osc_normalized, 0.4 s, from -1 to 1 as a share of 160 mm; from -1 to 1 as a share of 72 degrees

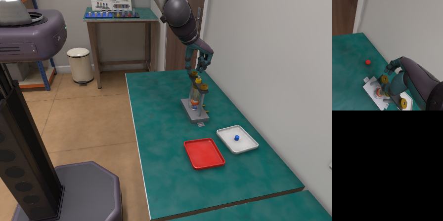R 589 -15 160, 0 1 -100, 94 34 0, 32, tips 15 23 124, 24 70 126, 6 70 126, -10 41 66, -22 39 59. Base. Camera 306 -677 485, 21 78 -59, 97 -23 5

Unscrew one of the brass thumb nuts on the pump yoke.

[-0.003, 0.001, 0.005, -0.002, 0.001, -0.287, 0.33, 0.000, 0.000, 0.000, 0.000, 0.000, 0.000, 0.000, 0.000, 0.000, 0.000, 0.000, 0.000, 0.000, 0.000, 0.000, 0.000, 0.000, 0.000]
